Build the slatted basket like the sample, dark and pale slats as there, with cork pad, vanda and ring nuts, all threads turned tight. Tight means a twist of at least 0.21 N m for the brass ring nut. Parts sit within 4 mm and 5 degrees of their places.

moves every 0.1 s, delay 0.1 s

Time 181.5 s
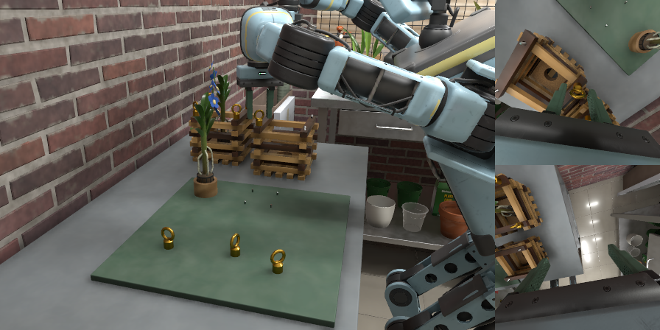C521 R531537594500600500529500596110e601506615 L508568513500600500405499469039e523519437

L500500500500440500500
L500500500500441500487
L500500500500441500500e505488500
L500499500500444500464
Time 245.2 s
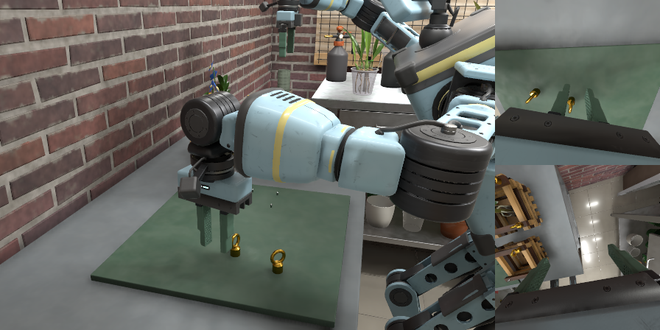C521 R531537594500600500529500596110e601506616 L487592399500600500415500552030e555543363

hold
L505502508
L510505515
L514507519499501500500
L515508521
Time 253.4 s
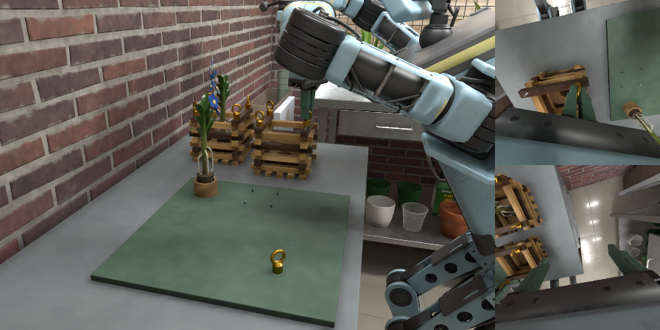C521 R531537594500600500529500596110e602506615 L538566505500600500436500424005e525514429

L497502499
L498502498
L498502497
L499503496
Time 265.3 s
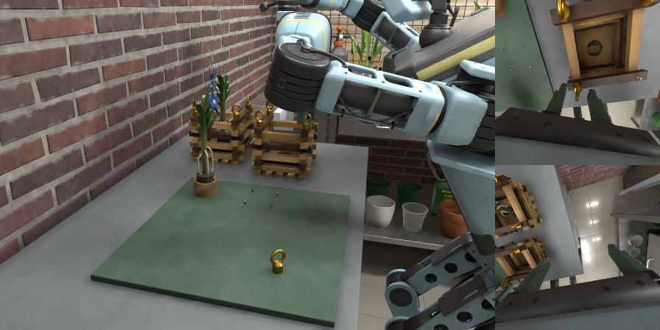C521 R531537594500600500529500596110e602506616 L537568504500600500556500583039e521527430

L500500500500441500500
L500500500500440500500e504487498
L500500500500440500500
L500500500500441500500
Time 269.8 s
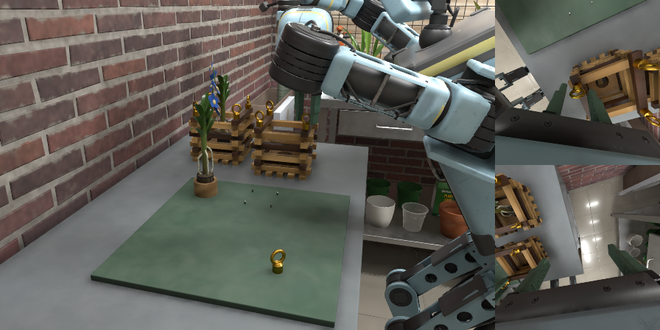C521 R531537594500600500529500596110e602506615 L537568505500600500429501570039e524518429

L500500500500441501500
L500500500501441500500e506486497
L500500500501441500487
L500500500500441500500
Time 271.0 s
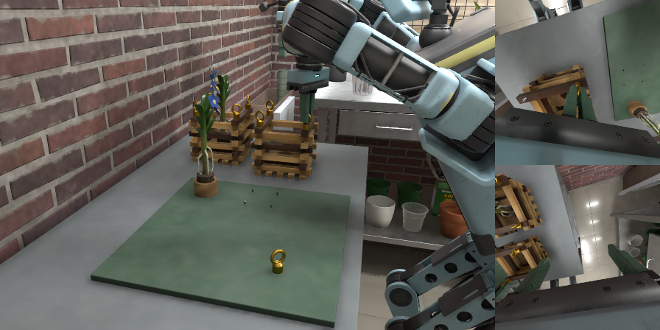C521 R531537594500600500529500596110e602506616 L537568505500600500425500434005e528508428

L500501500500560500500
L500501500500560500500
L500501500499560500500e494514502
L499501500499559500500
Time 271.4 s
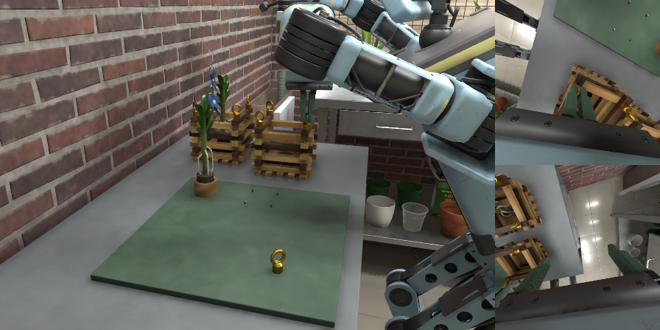C521 R531537594500600500529500596110e602506616 L537568505500600500400500505005e525515428

L499501500500560500500
L499501500500560500500e496512502
L499501500500559500500
L499502500500559500500
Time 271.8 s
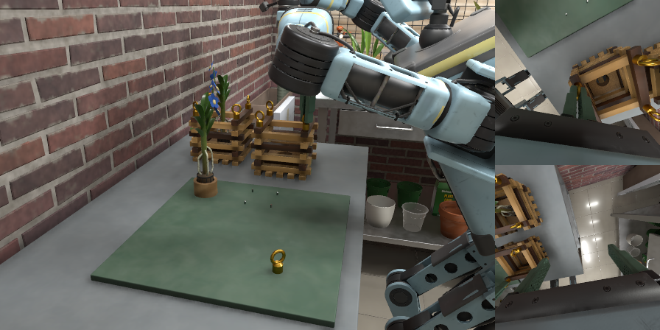C521 R531537594500600500529500596110e602506615 L538568504500600500451500587005e523520429

L499501501500560500500e496513502
L499501501500560500500
L500501501500555500500
L500500501500535500500
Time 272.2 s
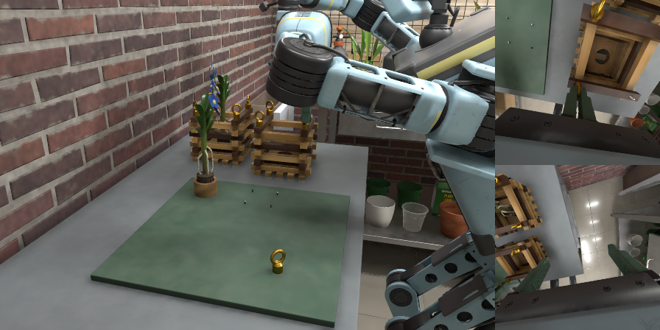C521 R531537594500600500529500596110e602506615 L537568504500600500538500593005e521526430

hold
hold
hold
L500500501500500500534
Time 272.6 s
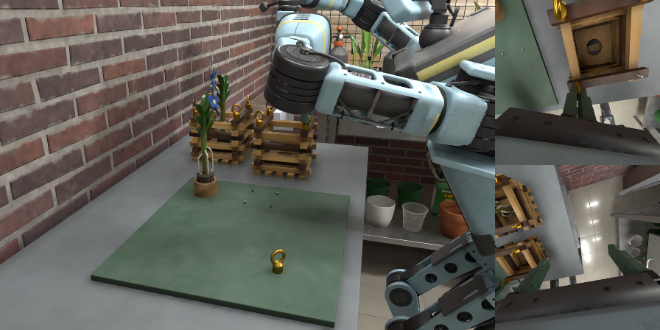C521 R531537594500600500529500596110e602506615 L537568504500600500564500577005e521528430

hold
hold
hold
hold
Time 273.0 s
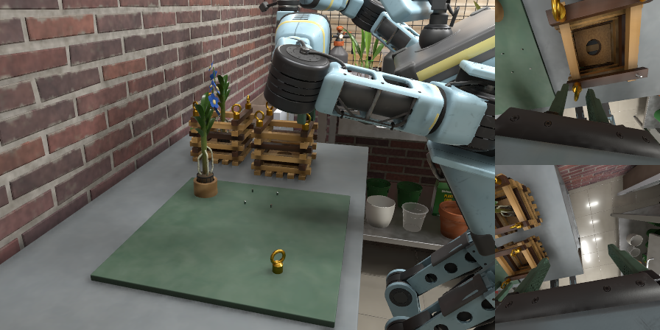C521 R531537594500600500529500596110e602506616 L537568505500600500565500576040e521528431

hold
L500500500500486500500e501495498
L500500500500463500500
L500500500500447500500e503488496
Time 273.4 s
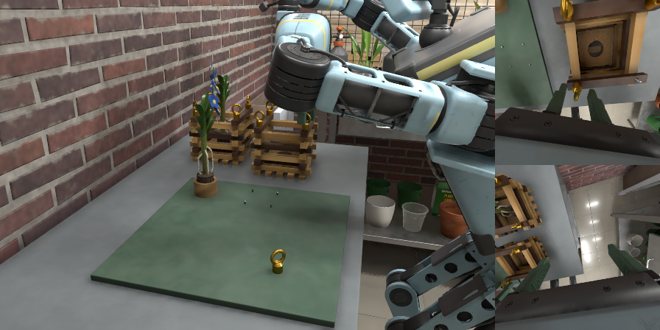C521 R531537594500600500529500596110e602506616 L537568505500600500551500586039e521527430

L500501500500441500500
L500500500500440500500
L500499500500441500500e504487498
L500500500500440500500
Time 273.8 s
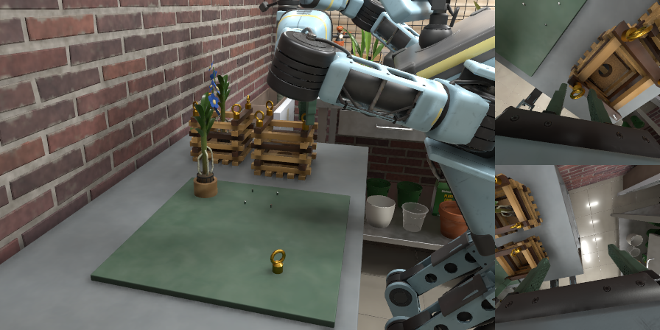C521 R531537594500600500529500596110e602506615 L537568505500600500467500594039e522522429

L500500500500440500500e505486499
L500500500500441500500
L500499500500441501500e506484498
L500500500500441501500
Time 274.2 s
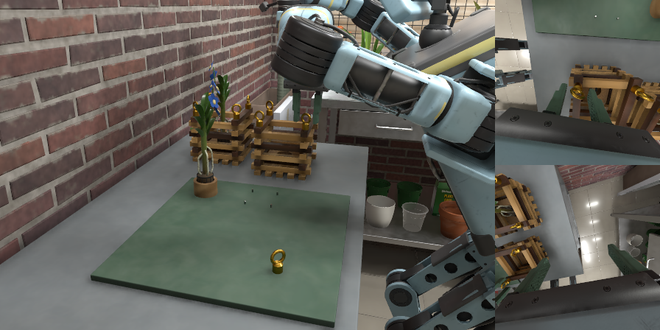C521 R531537594500600500529500596110e602506615 L537568505500600500406500533039e524516429

L500500500501441500500
L500500500501440500487e508484498
L500500500500440500500
L501499501500453500461
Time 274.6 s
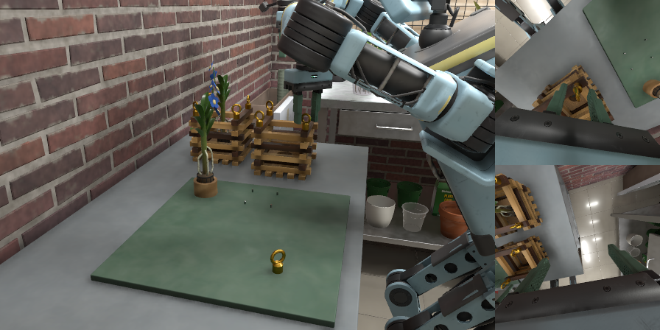C521 R531538594501600500529500596110e602506616 L537568504500600500416500446031e527510428

L500499500500478500500
hold
hold
L500501500500514500500
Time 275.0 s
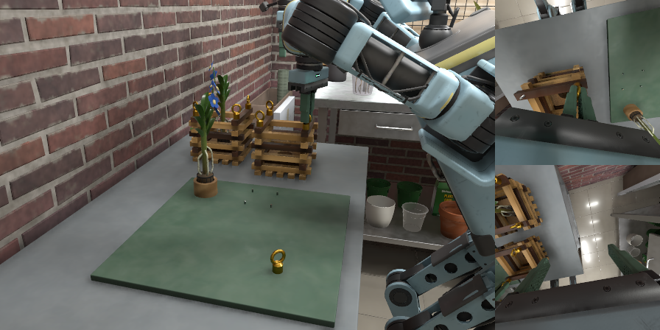C521 R531537594500600500529500596110e602506615 L537568505500600500436500423006e529507428

L500501500500538500500e495509500
L500502500500554500500
L500502500500559500500
L500502500500559500500e493516501
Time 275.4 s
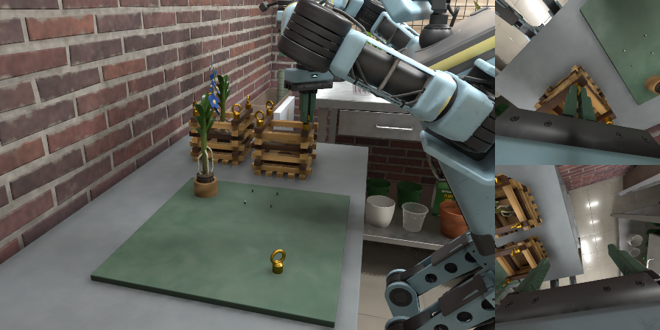C521 R531537594500600500529500596110e602506615 L537568505500600500404500472005e527510428

L500502500500560500500
L500502500500560500500e495513502
L500502500499560500500
L500502500499560500500
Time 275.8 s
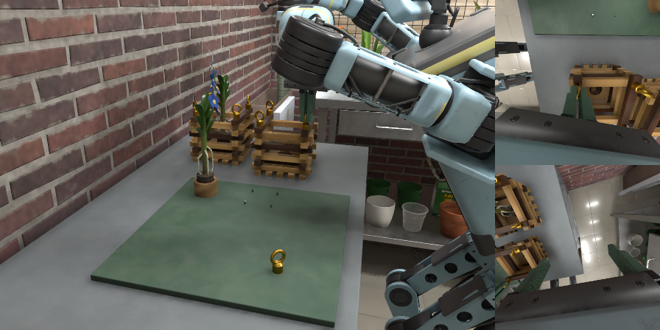C521 R531537594500600500529500596110e602506615 L537568505500600500418500557005e524516428

L500502500500560500500e495515502
L500502500500560500500
L500502500500560500500e496513501
L500502500500560500500
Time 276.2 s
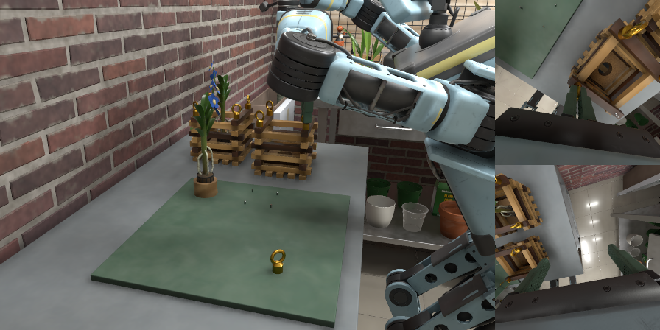C521 R531537594500600500529500596110e602506615 L537568505500600500494500600005e522523429

L500501500499560500500
L500501500500547500534e498508502
L500501500500523500500
hold
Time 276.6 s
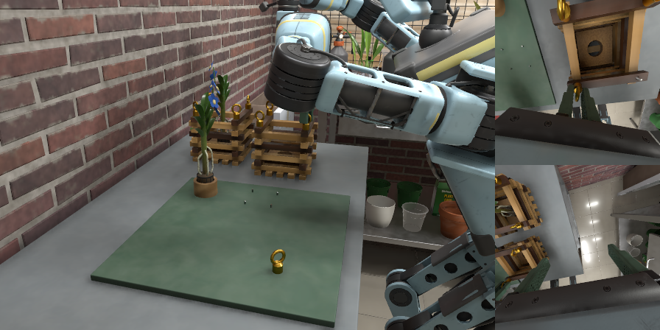C521 R531537594500600500529500596110e602506615 L537568505500600501563499577022e521527430

L500500500
hold
hold
L500500500500486500500
L500500500500463500500
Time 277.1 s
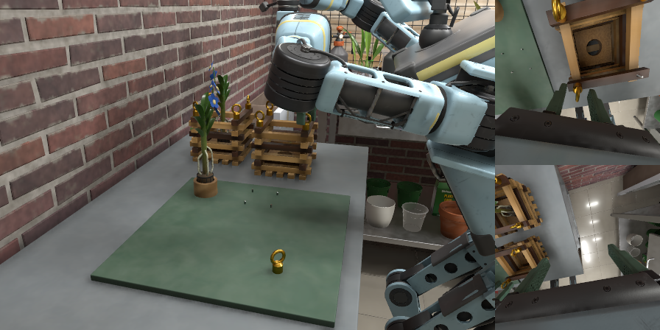C521 R531537594500600500529500596110e602506615 L537568505500600500564500576039e521527430

L500500500500446500500
L500500500500441500500e504486497
L500500500500441500500
L500500500500440500500
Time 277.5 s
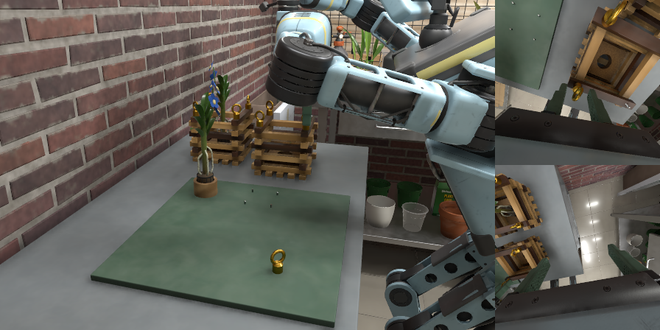C521 R531537594500600500529500596110e602506615 L537568505500600500500500600039e522523430

L500500500500440501500e504487497
L500499500500441501500
L500500500500441500500e505486498
L500500500501441500500
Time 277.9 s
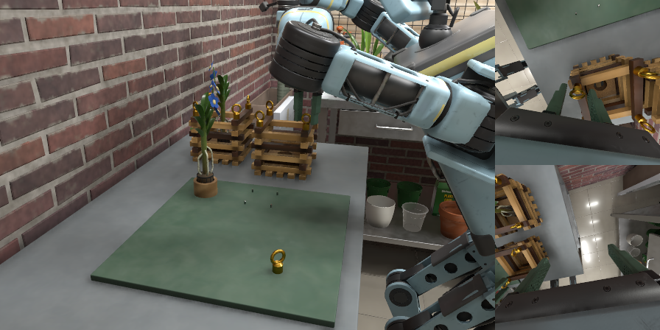C521 R531537594500600500529500596110e602506615 L537568505500600500421500562039e524518429

L500500500501441500500
L500500500500441500500e507484499
L500500500500440500487
L500499500500441500500
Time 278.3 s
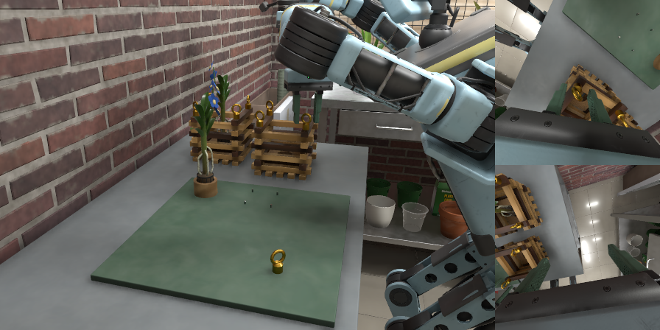C521 R531537594500600500529500596110e602506615 L537568505500600500401500488039e526512428

L500500500500454500469
L500500500500478500500
hold
hold
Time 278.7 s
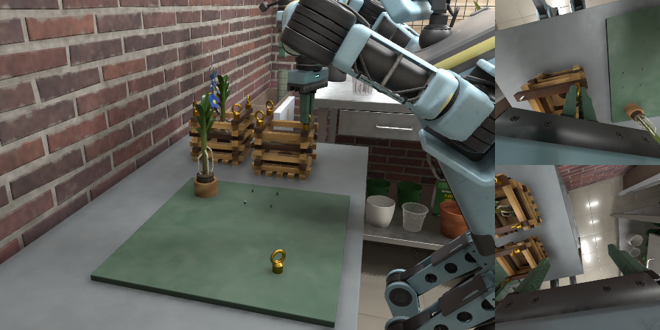C521 R531537594500600500529500596110e602506615 L537568505500600500436500424006e528507428

hold
hold
L500501500500525500500e498503500
L500501500500550500500
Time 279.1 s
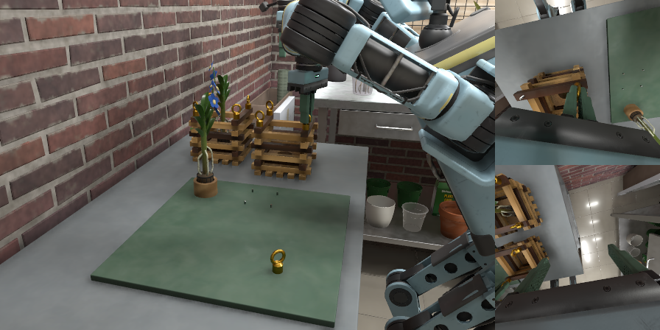C521 R531537594500600500529500596110e602506615 L537568505500600500432500427005e528507428

L500501500500558500500
L500501500500559500500
L500501500500559500500e494515502
L500501500500559500500
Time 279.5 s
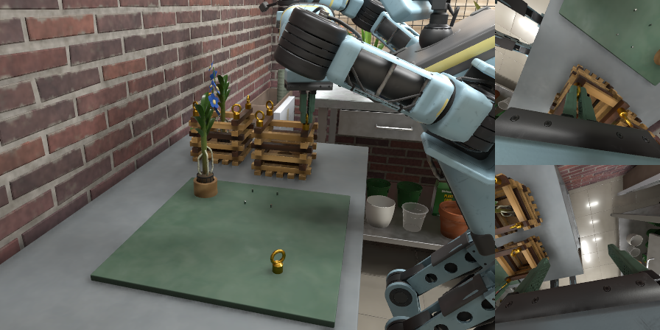C521 R531537594500600500529500596110e602506616 L537568505500600500400500505005e526513428

L500501500500560500500e495513501
L500502500500560500500
L500502500500560500500
L500502500500560500500e496513502
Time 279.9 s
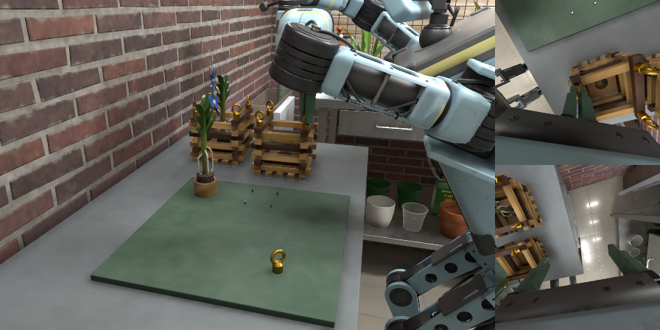C521 R531537594500600500529500596110e602506615 L537568505500600500442500582005e523519429

L500502500499559500500
L500502500499559500500
L500501500500560500500e497511502
L500501500500556500534
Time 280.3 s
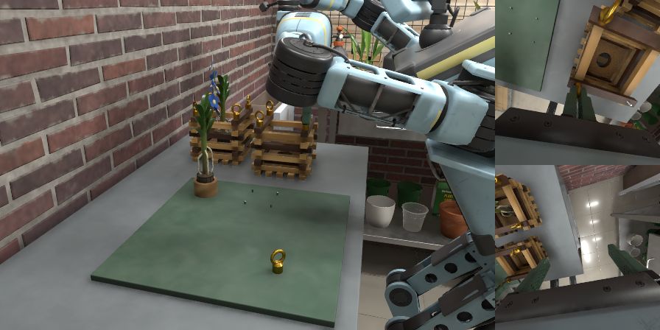C521 R531537594500600500529500596110e602506615 L537568505500600500516500599005e522525430

L500500500500535500500
hold
hold
hold
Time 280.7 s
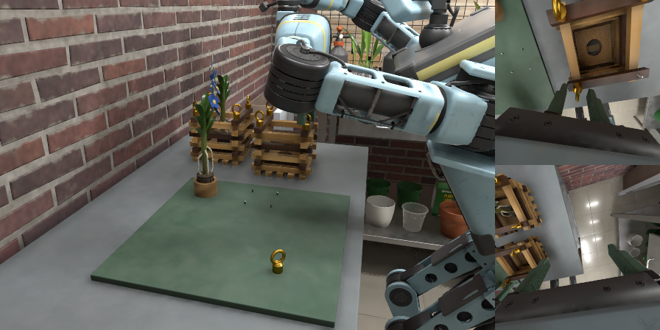C521 R531537594500600500529500596110e602506616 L537568504500600500564500577040e521528430

L500500500500500500500
L500500500500496500500
L500500500500475500500
L500500500500453500500e503488497
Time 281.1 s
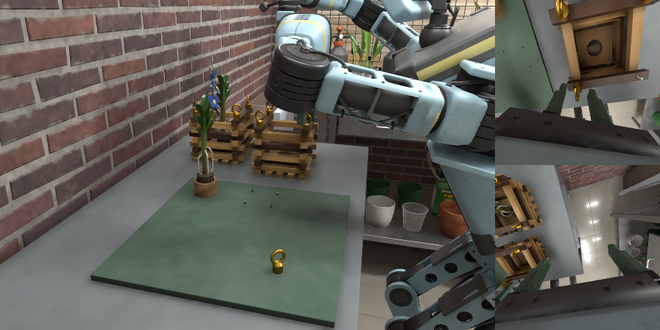C521 R531537594500600500529500596110e602506616 L537568505500600500562500578039e521528430

L500500500500443500500
L500500500500440500500
L500500500500440500500
L500500500500440500500e504487497
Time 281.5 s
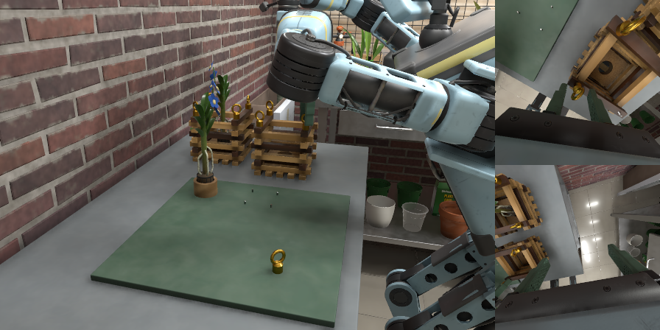C521 R531537594500600500529500596110e602506615 L537568505500600500477500597039e522523429

L500500500500441500500
L500500500501441500500
L500500500501440500500e506485498
L500500500500440500500
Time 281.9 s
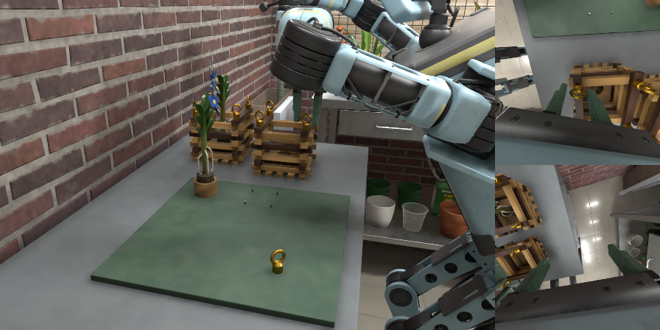C521 R531537594500600500529500596110e602506615 L537569504500600500410500543039e524518428

L500499500500441500500
L500500500500441500487e507484500
L500500500500441500500
L500500500500445500469
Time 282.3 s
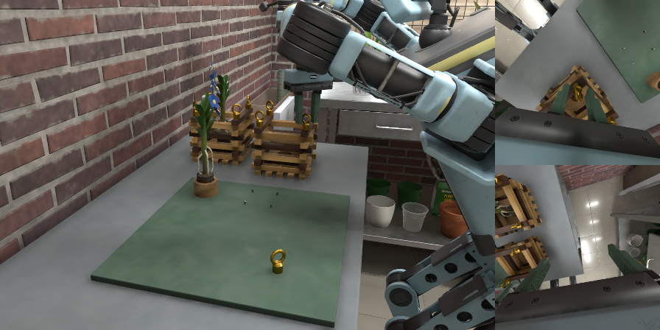C521 R531537594500600500529500596110e602506615 L537568504500600500406500467031e527511428

L500500500500465500500
L500500500500488500500
L500500500500498500500
L500500500500504500500
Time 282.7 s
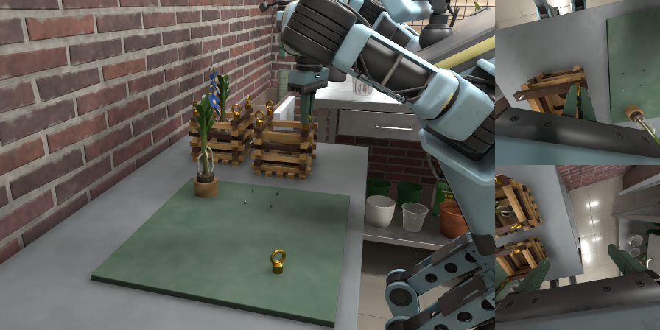C521 R531537594500600500529500596110e602506615 L537568504500600500436500423006e528507428

L500501500500524500500
L500501500500545500500e495510501
L500501500500554500500
L500501500500556500500
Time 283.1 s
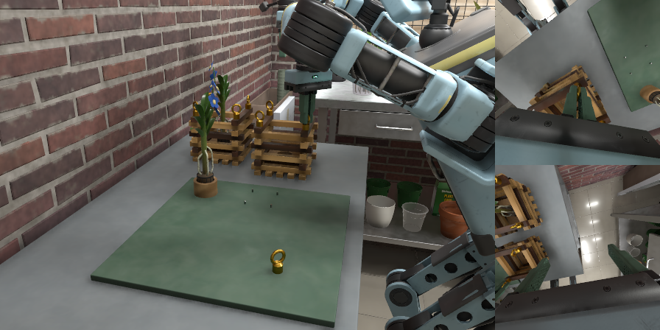C521 R531537594500600500529500596110e602506616 L537568504500600500409500459005e527510428

L500502500500556500500e494514501
L500502501500556500500
L500503500500556500500
L500504500500557500500e495514502
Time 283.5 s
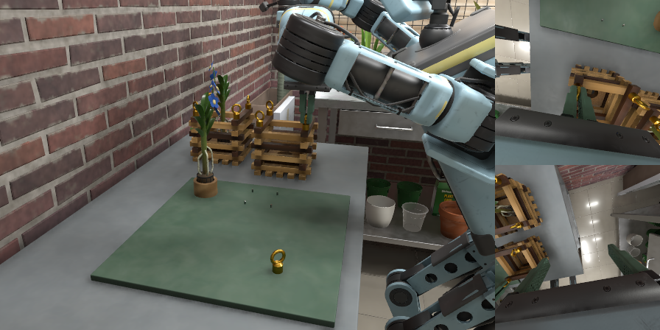C521 R531537594500600500529500596110e602506616 L537568504500600500409500541005e525516428

L500506500500556500500e496513502
L500509500499556500500e495516504
L500510500499556500500e495516503
L500511500499556500500e495517503
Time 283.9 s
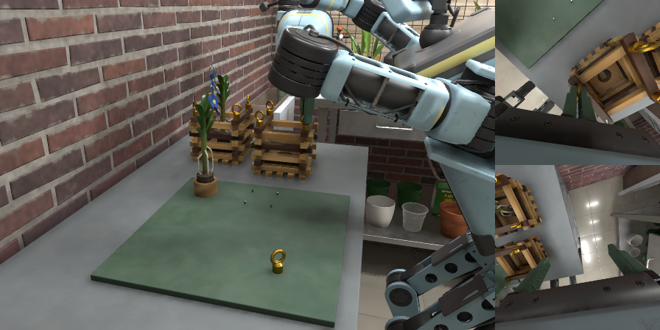C521 R532537594500600500529500596110e602506615 L537569504500600500471500596006e523521429

L500511500499556500500e496515503
L500512500499556499500e496515501
L500512500499556499500
L500512500499557499500
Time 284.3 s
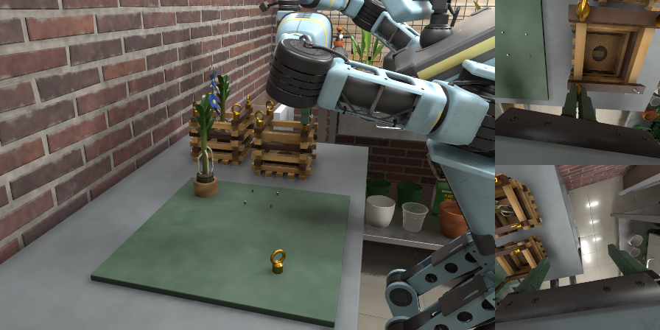C521 R532537594500600500529500596110e602506615 L537569505499600501551500586006e521526430

L500511500499557499500
L500511500499553500500e497514502
Re499502500 L500511500499533500500e499508501
L500511500499512500500
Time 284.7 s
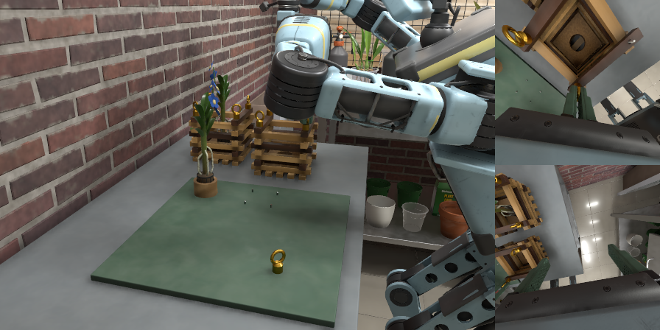C521 R532537594500600500529500596110e602506616 L537569505500600501597500525006e520531431

hold
hold
L500511500499498499500
L500511500499496499500
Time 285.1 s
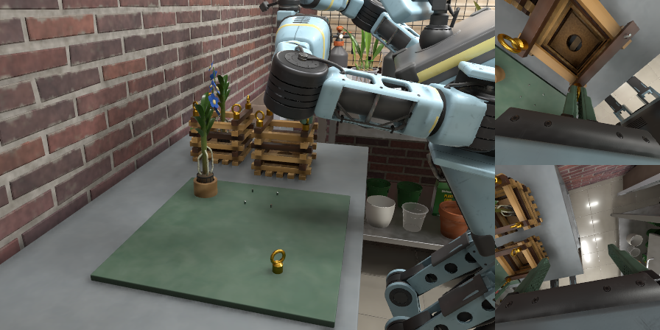C521 R532537594500600500529500596110e601506616 L537569505500600501598500521006e520531431

L500507500499496500500
L500503500499497500521
hold
hold
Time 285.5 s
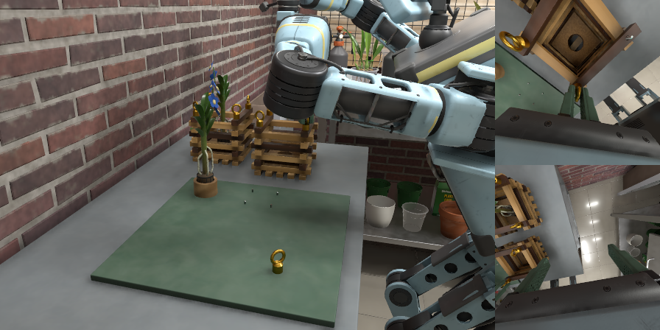C521 R531537594500600500529500596110e601507616 L537569505500600501597500524012e520530431

hold
L500497500
L500488500
L499479497500499500500e503485496
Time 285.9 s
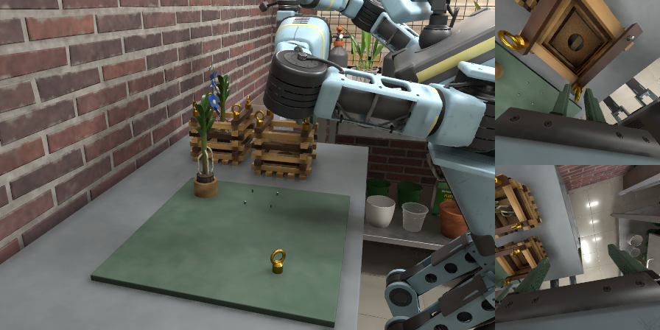C521 R531537594500600500529500596110e601506616 L537568505500600500597500525027e520531431

L494481480500491500500e506479477
L488490461500483500500e507486457
L484501449500477500500e508500444
L482510443500475500500e512507440
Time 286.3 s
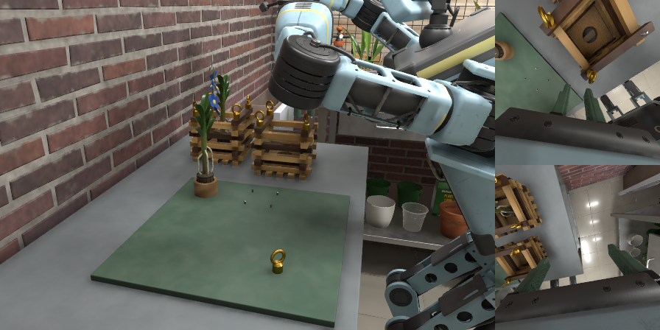C521 R531537595500600499529500596110e601506616 L535562496500600500593500538027e523524422

L482514441500473499500
L482513441500473500503
L481514441499473500500
L481514441499474500500e529514449
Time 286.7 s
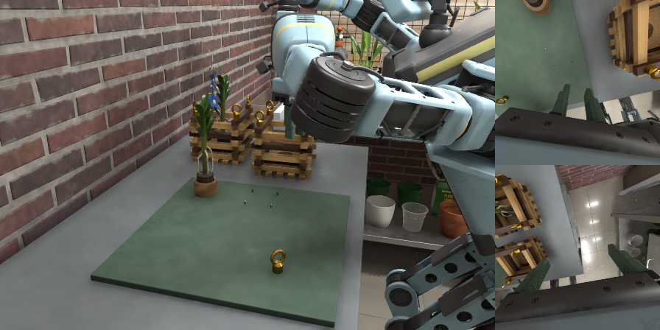C521 R531537594500600500529500596110e601506616 L526568467500600501567500574030e529529395

L482513442500474500500e533513452
L482512441500473500500e535515456
L482513441500473500500e535515463
L481514441499474500500e536511467
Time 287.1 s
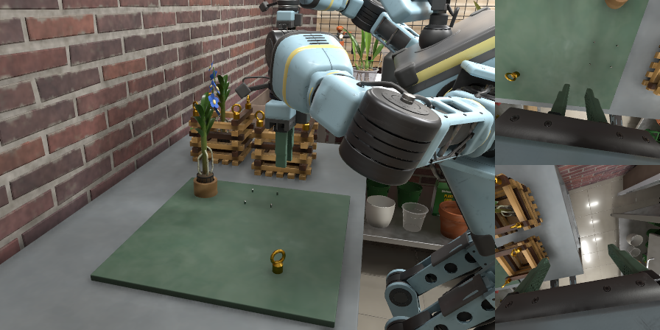C521 R531537594500600500529500596110e601506616 L517573442500600501532499595030e543536374

L481514441499474500500
L481513441500473500500
L482514441500473500500
L482514442499474500500
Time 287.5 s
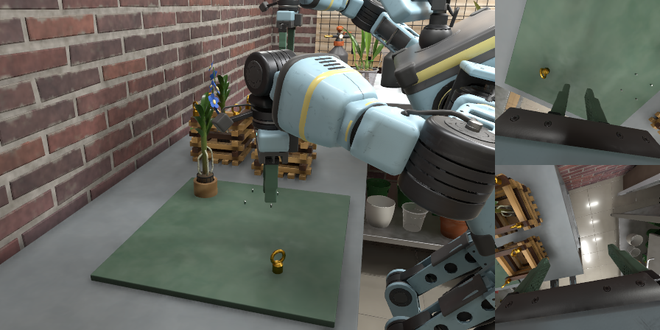C521 R531537594500600500529500596110e601506616 L510579419500600501497499600030e559541361

L483515446499476500500
L484517452500478500500
L490520469500486501500
L495521486499494501500
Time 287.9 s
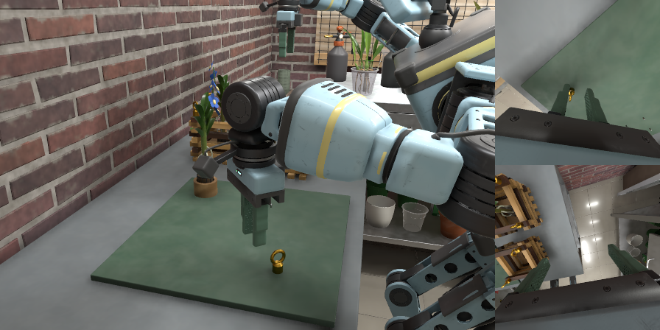C521 R531537594500600500529500596110e601506616 L502587393501600501458500591030e568544356

L498513497
hold
hold
hold
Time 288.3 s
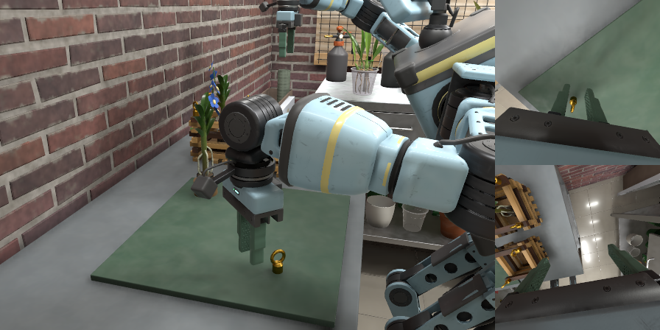C521 R531537594500600500529500596110e601506616 L501591391500600500456500590030e569545355

hold
L508502505
L516505509
L521508511500501500500
L522509512
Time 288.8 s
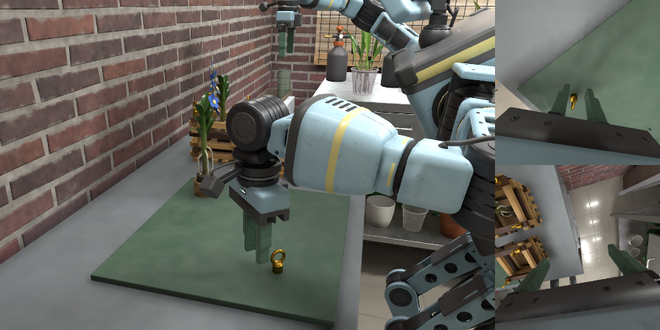C521 R531537594500600500529500596110e601506616 L504592393500600500456500590030e571545355

L518511509
L511512506
L505508502500501499500
L501503501
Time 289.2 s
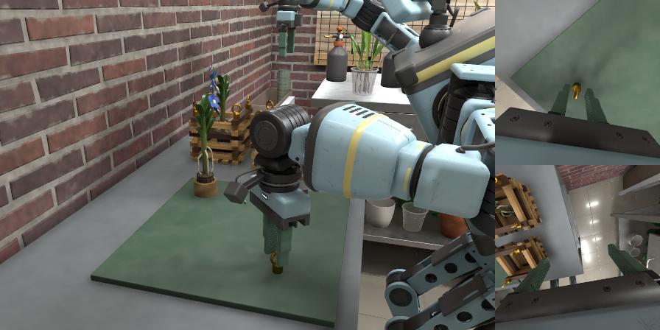C521 R531537594500600500529500596110e601506616 L512597397500600500457500590030e576546353

hold
L500500500501500500470
hold
hold
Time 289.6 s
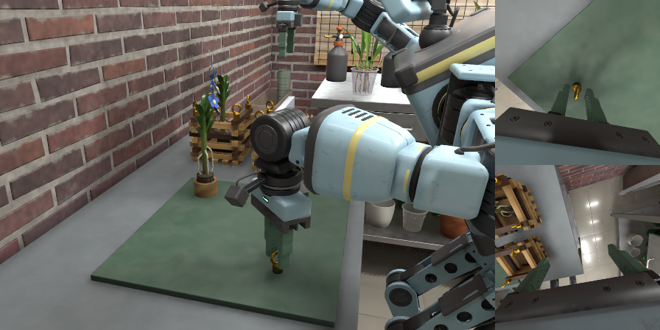C521 R531537594500600500529500596110e601506616 L513598397500600500458500591028e576546353

hold
hold
hold
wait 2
L500488501
